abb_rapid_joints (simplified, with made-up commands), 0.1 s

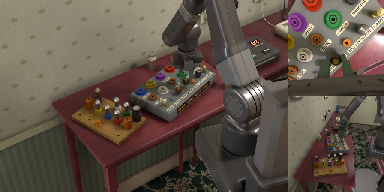R joints -18 38 109 0 32 27, 442 59 888, 0 0 -100, -16 -99 0, 24. Torso joints 494. Camera -954 607 2025, 75 -20 -63, -28 -96 -3
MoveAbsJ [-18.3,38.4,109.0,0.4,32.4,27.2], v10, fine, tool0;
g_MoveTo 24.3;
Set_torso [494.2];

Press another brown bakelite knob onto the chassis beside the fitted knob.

MoveAbsJ [-18.4,38.5,108.9,0.4,32.4,27.2], v10, fine, tool0;
g_MoveTo 16.2;
